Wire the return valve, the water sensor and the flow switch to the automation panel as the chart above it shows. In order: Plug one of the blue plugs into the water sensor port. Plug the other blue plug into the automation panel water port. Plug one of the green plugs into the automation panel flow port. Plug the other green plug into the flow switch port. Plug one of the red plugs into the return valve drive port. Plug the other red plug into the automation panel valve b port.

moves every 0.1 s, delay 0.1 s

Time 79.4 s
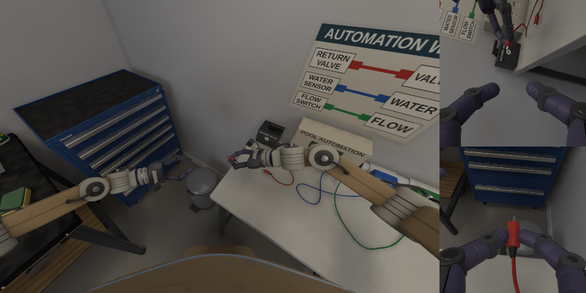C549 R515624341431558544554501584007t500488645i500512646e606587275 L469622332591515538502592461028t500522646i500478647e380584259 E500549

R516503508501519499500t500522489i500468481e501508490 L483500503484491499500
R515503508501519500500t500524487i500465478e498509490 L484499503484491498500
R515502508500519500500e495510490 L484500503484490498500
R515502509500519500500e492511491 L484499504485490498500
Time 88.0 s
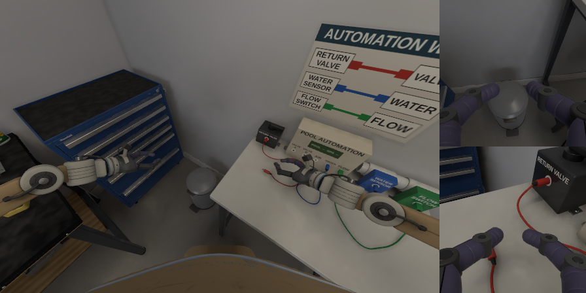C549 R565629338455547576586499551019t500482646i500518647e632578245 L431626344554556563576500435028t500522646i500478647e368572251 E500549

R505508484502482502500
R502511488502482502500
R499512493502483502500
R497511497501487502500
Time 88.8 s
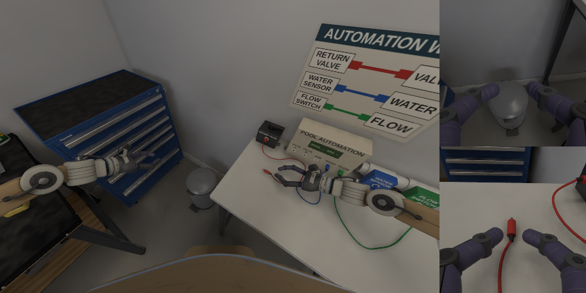C549 R565636332428541556561500579019t500482646i500518647e632576248 L431626344554556563576500436028t500522646i500478647e368572251 E500549

hold
R495501502
R490505506
R487509509
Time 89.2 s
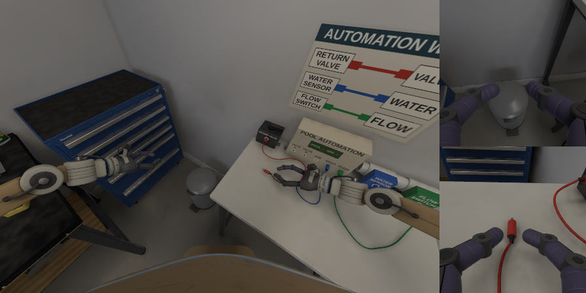C549 R563638334428541555561500579019t500482646i500518647e631578249 L431626344553556563576500436028t500522646i500478647e368572251 E500549

R486511510
R487513509
R489513507
R493511504
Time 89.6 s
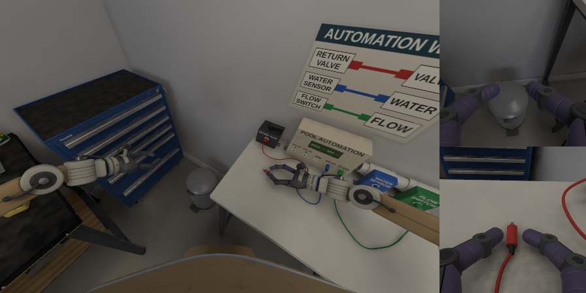C549 R557644338428541555561500580019t500482646i500518647e625583254 L431626344554556563576500436028t500522646i500478647e368572251 E500549

R497507501t500505500i500495500
R499504500
Rt500505500i500494500
Rt500505500i500494500
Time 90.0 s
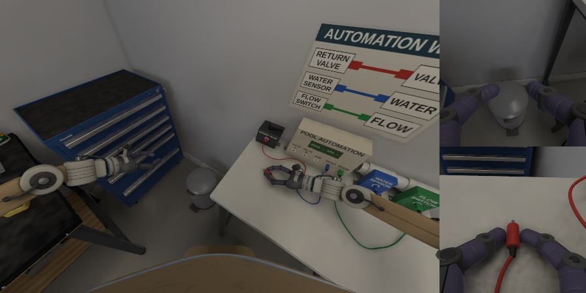C549 R556646339428541555561500579012t500485646i500514647e623585255 L431626344554556563576500436028t500522646i500478647e369572251 E500549

R501501499t500501499i500498499
Rt500510495i500485493
Rt500520490i500472484
R501499499t500527485i500464477
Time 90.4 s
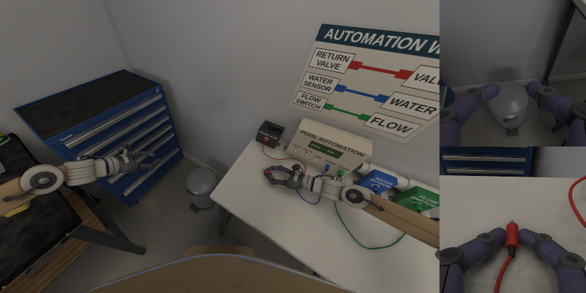C549 R557646339428541555561500579008t500487646i500511646e623585255 L432626344554556563576500436028t500522646i500478647e369572251 E500549

R499490500
R498479501500501500500t500525486
R497474500500507500500t500519491i500472485
R498475499500513500500t500513495i500480491
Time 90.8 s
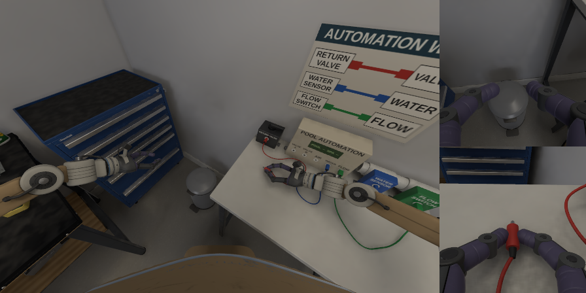C549 R556641339429542557563500578007t500488645i500511646e625583254 L431626344554556563576500436028t500522646i500478647e368572251 E500549

R501476499500517500500t500512495i500482492e508496487
R505479499501518500500
R509483498501518500500
R513487497500519500500t500516493i500478489
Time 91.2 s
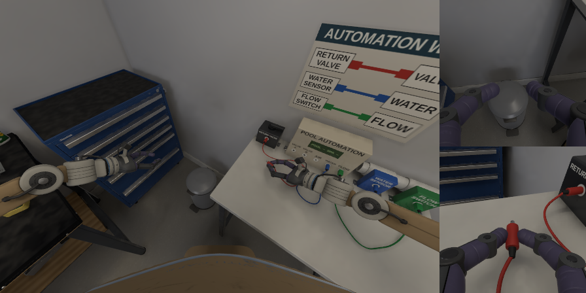C549 R558631339448542574582500558008t500487646i500512646e629581246 L431626344554556563576500436028t500522646i500478647e368572251 E500549

R516491497500519500500t500518491i500474486
R517493497501519500500t500521490i500471484
R517496497501519500500t500523488i500468481
R518497497501519500500t500525486i500465478
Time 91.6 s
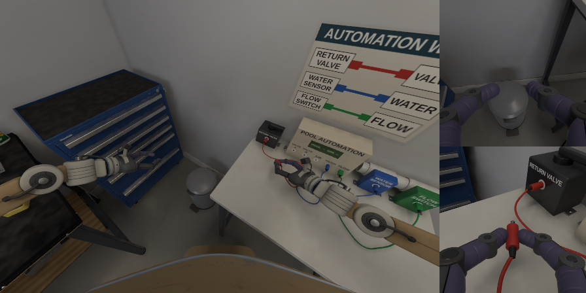C549 R565628339467542585593500536007t500488645i500512646e628583242 L431626344554556563576500435028t500522646i500478647e368572251 E500549

R518498497501519500500
R517500497500519500500
R518502497500519500500
R518502498501519499500e473524495
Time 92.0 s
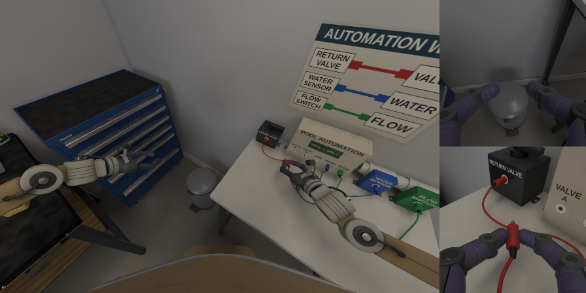C549 R573628338491542590600501510007t500488645i500512646e623590237 L431626344554556563576500436028t500522646i500478647e369572251 E500549

R518503499501519499500
R517504500500519500500
R517505501500520500500
R517505503500520499500
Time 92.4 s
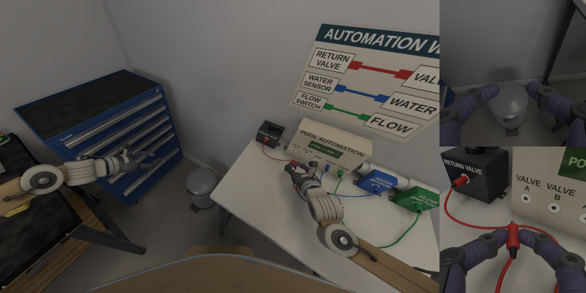C549 R582630338516542589598501482007t500488645i500512646e612600235 L432626344554556563576500436028t500522646i500478647e369572251 E500549

R515505506500519499500
R514506509501519499500
R513506511501518499500
R511504512500517499500e455509520
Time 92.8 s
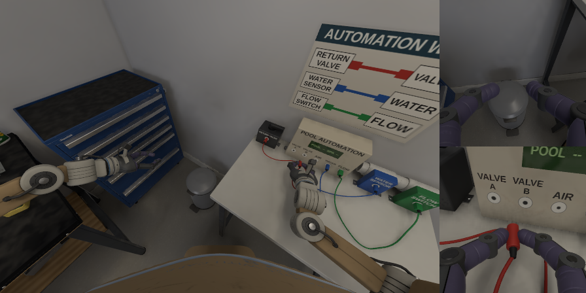C549 R590634341543542580588501453007t500488645i500512646e591609241 L432626344554556563576500436028t500522646i500478647e369572251 E500549

R509502513500512499500e462506516
R508501512500507499500e474502512
R506500507500504500500e486501507
R503499502t500522489i500467481
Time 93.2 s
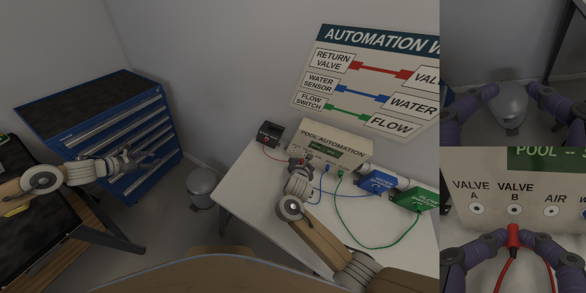C549 R593635346553542574581500442007t500488645i500512646e580610246 L432626344554556563576500436028t500522646i500478647e369572251 E500549

Rt500519490i500471483
Rt500513494i500479490
Rt500510496i500483493
R503499501
R505499504499500500500t500511495
R506499505
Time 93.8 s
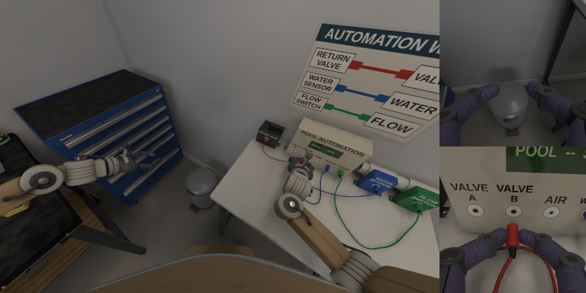C549 R594635346553542574581500442008t500487646i500512646e580610247 L432626344554556563576500436028t500522646i500478647e369572251 E500549

R505498504499500501500
R505498503
R504499503
R503499502
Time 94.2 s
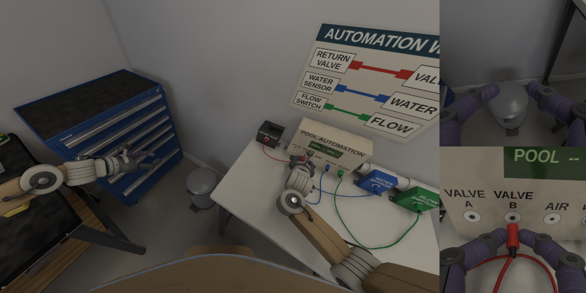C549 R595635348553544573581500442008t500487646i500512646e581610248 L432626344554556563576500436028t500522646i500478647e369572251 E500549

R503499502
R503499502
R503499503
R504499504t500514494i500479490
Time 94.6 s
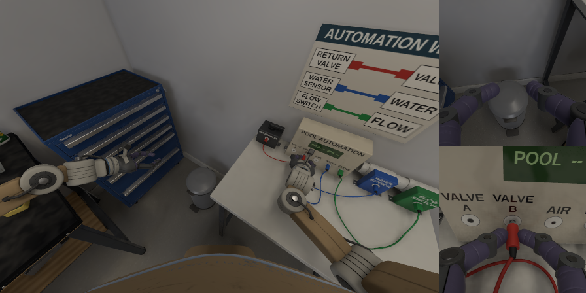C549 R596635350553544573581500442008t500488645i500512646e581609249 L432626344554556563576500436028t500522646i500478647e369572251 E500549

R505499505t500516492i500475487
R506499506t500519491i500472485
R506499506t500521489i500469482
R507499507t500523488i500466480
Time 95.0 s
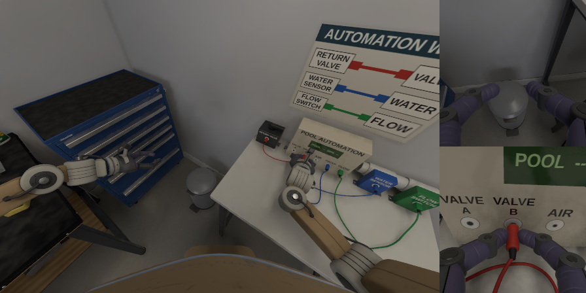C549 R597635351553544573581500442007t500488645i500512646e582609251 L432626344554556563576500436028t500522646i500478647e369572252 E500549

R507499507t500524487i500465478
R506499506
hold
R503499501
